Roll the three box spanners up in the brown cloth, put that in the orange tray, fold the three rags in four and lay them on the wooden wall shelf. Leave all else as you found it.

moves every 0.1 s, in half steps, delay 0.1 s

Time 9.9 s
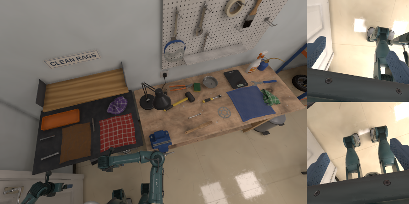C562 R420769270501600500600499509110e493727276 L333778237501600500600499509110e302721168

hold
R500494500 L500494500
R500480500e500482500 L500480500e500482500
R500464500e500464500 L500464500e500464500
R500456500e500456500 L500456500e500456500
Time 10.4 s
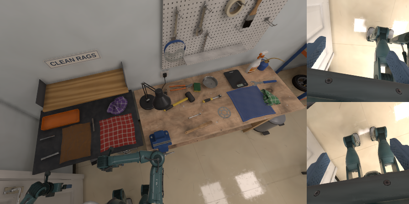C562 R420766270501600500600499509110e493726276 L333775237501600500600499509110e302719168

R500456500e500456500 L500456500e500458500
R500462500e500460500 L500462500e500458500
R500476500e502472500 L500476500e500468500
hold
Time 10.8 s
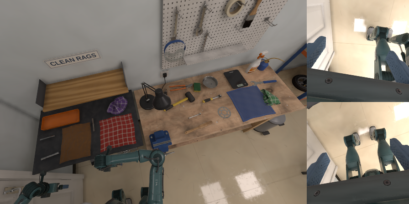C562 R420757270501600500600499509110e493716276 L333766237501600501600499509110e302710168

hold
hold
hold
L500500500
R500500500 B502500503
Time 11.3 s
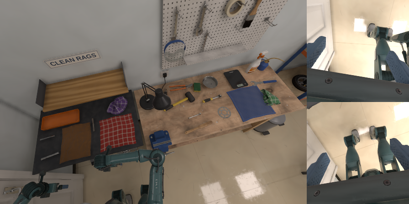C562 R420757270501600500600499509110e493715276 L333765237501600500600499509110e302708168

B511500512
B524500526
B536500540
B547500552
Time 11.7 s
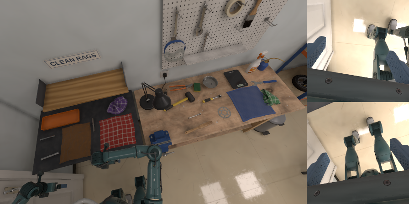C562 R415757276501600500599499514110e489715283 L330765238501600501599499515110e303708168

B555501560
B560502566
B562502569
B561502569
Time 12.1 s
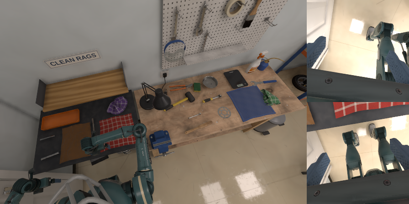C562 R394757296501600500595499533110e467715314 L317765243501600501594499533110e304708168

B558502565
B551501557
B542500547
B532500536
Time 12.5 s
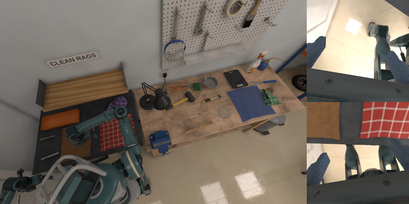C562 R369757311501600500587499550110e436715344 L304766244501600501587499550110e305708168

B520500522
B507500508
hold
hold
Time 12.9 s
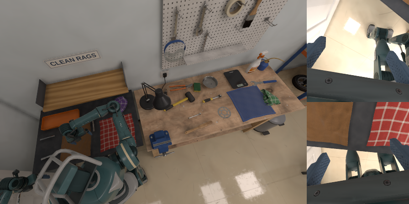C562 R361757314501600500584499555110e423715354 L300766244501600501584499555110e305708169

hold
hold
hold
hold
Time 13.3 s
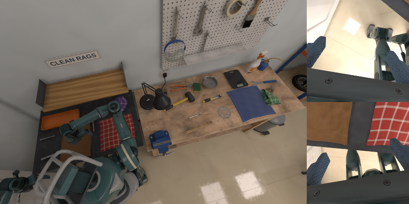C562 R362757314501600500584499555110e424715353 L300765244501600501584499555110e305708168

R499506504500502500460 L497502505500496500460
R497512512500504500460 L492506515500488500460
R495522521500506500460 L487512526500480500460
R493530529500508500460 L483516535500474500460
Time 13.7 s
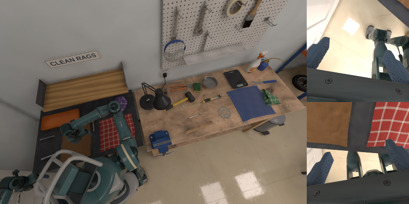C562 R361759316501600500585499552087e424716354 L299767247500600501579499562089e302711171

R490536532500508500460 L480518540500468500460
R489538534500508500460 L477518542500466500460
R491538535500510500461 L477518542500466502500
R491538535500510502500 L479518542500466502500e458640568
